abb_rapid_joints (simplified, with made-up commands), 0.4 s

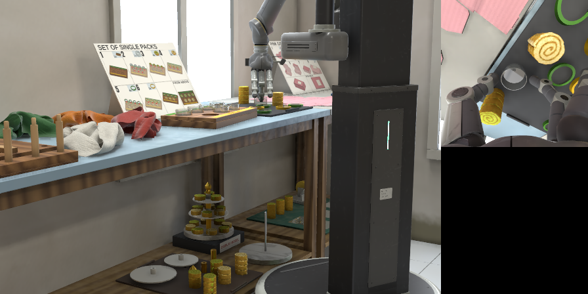R joints 17 57 13 80 -30 52 -164, 699 -93 48, 0 0 -100, -88 47 0, 63, tips 0 -45 176, 30 125 157, 0 42 178, -30 125 157. Torso joints 794. Base. Camera -1518 1248 277, 87 -45 -17, -46 -89 -1
MoveAbsJ [17.0,57.2,13.5,79.9,-29.8,52.0,-163.6], v10, fine, tool0;
g_MoveTo 63.4;
Set_thumb [0.0,-44.8,176.0];
Set_index [30.3,124.9,156.5];
Set_middle [0.0,42.0,178.0];
Set_ring [-30.3,124.9,156.5];
Set_torso [793.8];
Set_base [0.0,0.0,0.0];

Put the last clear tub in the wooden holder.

MoveAbsJ [17.0,57.5,13.5,79.9,-29.8,51.6,-163.4], v10, fine, tool0;
g_MoveTo 47.7;
Set_thumb [0.0,-36.5,176.0];
Set_index [30.3,124.8,156.4];
Set_middle [0.0,33.5,178.0];
Set_ring [-30.3,124.8,156.4];
Set_base [-0.1,0.0,0.0];
